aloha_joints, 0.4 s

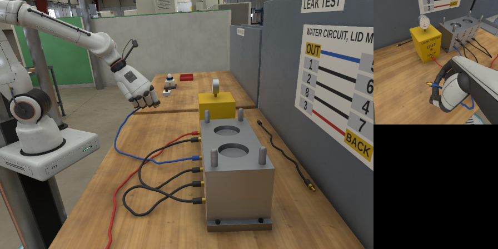R joints -37 -18 135 -25 38 73, 426 287 144, -4 52 -85, 89 -37 -27, 0, tips 24 51 154, 26 80 156, 9 64 89, -15 61 80, -31 59 72. Torso joints 486. Base. Camera 1045 -530 464, -45 81 -38, 88 47 -6
[-0.640, -0.317, 2.358, -0.440, 0.658, 1.278, 0.00, 0.024, 0.051, 0.154, 0.026, 0.080, 0.156, 0.009, 0.064, 0.089, -0.015, 0.061, 0.080, -0.031, 0.059, 0.072, 0.486, 0.000, 0.000, 0.000]

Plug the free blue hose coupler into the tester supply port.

[-0.683, -0.120, 2.192, -0.962, 0.974, 1.967, 0.00, 0.027, 0.069, 0.146, 0.030, 0.062, 0.146, 0.009, 0.064, 0.089, -0.015, 0.062, 0.079, -0.031, 0.059, 0.072, 0.486, 0.000, 0.000, 0.000]
